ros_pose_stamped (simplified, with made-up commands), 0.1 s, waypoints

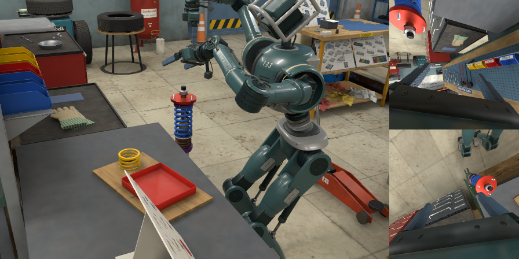R 351 -328 1177, 0 0 -100, 0 100 0, 110. L 469 -5 1148, 62 -62 -48, 78 54 31, 110. Base. Camera 680 1502 1602, -17 -88 -43, -98 18 2
right_pose: {position: {x: 0.3511, y: -0.3281, z: 1.1770}, orientation: {x: 0.000, y: 1.000, z: 0.000, w: 0.000}}
right_gripper: {position: 0.1100}
left_pose: {position: {x: 0.4692, y: -0.0047, z: 1.1478}, orientation: {x: 0.467, y: 0.724, z: -0.109, w: 0.497}}
left_gripper: {position: 0.1100}
base: {forward: 0.0000, left: 0.0000, turn_left: 0.000}

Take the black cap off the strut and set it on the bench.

right_pose: {position: {x: 0.3510, y: -0.3283, z: 1.1771}, orientation: {x: 0.000, y: 1.000, z: 0.000, w: 0.000}}
left_pose: {position: {x: 0.4271, y: 0.0392, z: 1.0945}, orientation: {x: 0.371, y: 0.850, z: -0.114, w: 0.356}}
base: {forward: 0.0002, left: 0.0002, turn_left: 0.000}
